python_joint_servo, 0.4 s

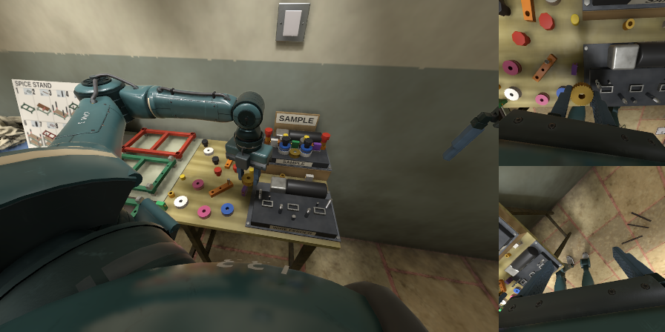R joints 105 31 -87 71 -81 104 -139, 547 -194 263, 0 0 -100, 0 -100 0, 110. L joints 93 63 -94 126 91 -89 74, 362 240 115, 0 1 -100, 19 -98 -1, 37. Torso joints 347. Base. Camera 96 48 479, 59 42 -69, 58 -81 0
right.servo_j([1.835, 0.542, -1.525, 1.241, -1.413, 1.815, -2.417])
right.gripper.move(0.110)
left.servo_j([1.630, 1.100, -1.637, 2.198, 1.585, -1.551, 1.285])
left.gripper.move(0.037)
torso.move(0.347)
base.move(0.000, 0.000, 0.000)

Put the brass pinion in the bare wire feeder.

left.servo_j([1.616, 0.759, -1.628, 2.135, 1.587, -1.533, 1.563])
left.gripper.move(0.034)
